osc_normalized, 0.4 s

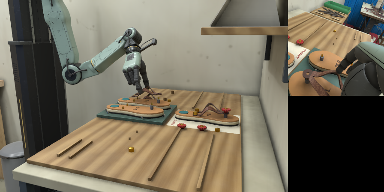R 523 121 106, 33 12 -94, 35 -94 0, 46, tips 19 13 149, 20 102 150, 8 54 76, -13 51 67. Base. Camera 1212 -689 343, -63 74 -25, 76 65 0

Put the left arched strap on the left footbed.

[0.002, -0.003, -0.028, 0.019, 0.015, -0.016, 0.47, 0.000, 0.000, 0.000, 0.000, 0.000, 0.000, 0.000, 0.000, 0.000, 0.000, 0.000, 0.000, 0.000, 0.000, 0.000]
